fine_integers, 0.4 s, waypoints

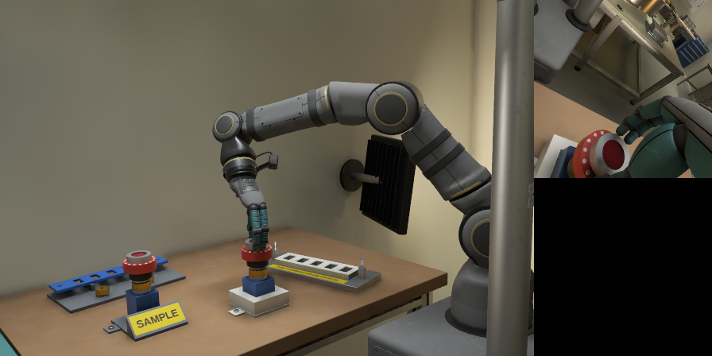R 368 267 129, 1 0 -100, -92 39 -1, 47, tips 13 10 105, 18 69 105, 4 69 105. Base. Camera -455 858 428, 78 -59 -18, -61 -79 -4
36830,26710,12920,-17307,26118,-82,4665,1283,975,10467,1777,6903,10531,375,6896,10497,0,0,0

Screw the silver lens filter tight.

36850,26688,12840,-23257,21130,-16,3472,1295,1191,10468,1776,6038,10531,376,6037,10499,9,-3,-1
